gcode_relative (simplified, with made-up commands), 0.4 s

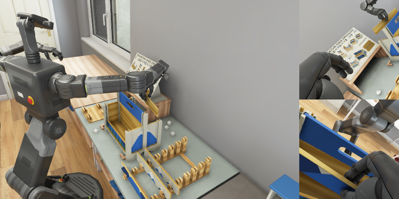R 426 -403 1080, 1 0 -100, -85 52 -1, 4, tips 15 36 124, 23 55 125, 6 55 125, -9 40 60, -19 36 57. L 335 355 1183, 25 -43 -87, -43 76 -50, 60, tips 15 -9 124, 24 -84 125, 6 -84 125, -10 -40 66, -21 -39 60. Base. Camera -533 -1043 1719, 73 47 -49, 56 -83 4

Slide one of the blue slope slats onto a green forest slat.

T1 G91 G1 X5.8 Y12.1 Z-20.0 A0.3 B-0.1 C5.9 S0.0
T2 G91 G1 X0.4 Y0.4 Z-0.2 A0.0 B0.0 C0.0 S59.4
